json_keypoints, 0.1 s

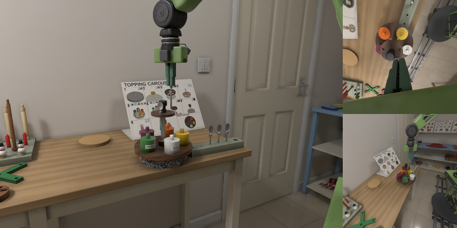R 692 48 279, 0 0 -100, -99 -16 0, 3. Base. Camera 154 669 376, 64 -74 -23, -76 -65 0
{"arm": {"points": [692.2, 48.1, 399.0, 702.8, 49.6, 279.0, 680.5, 45.9, 279.1]}, "base": [0.0, 0.0, 0.000]}

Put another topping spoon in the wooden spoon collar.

{"arm": {"points": [692.3, 50.9, 396.0, 702.7, 52.3, 276.1, 683.0, 48.9, 276.0]}, "base": [0.0, -0.1, 0.000]}
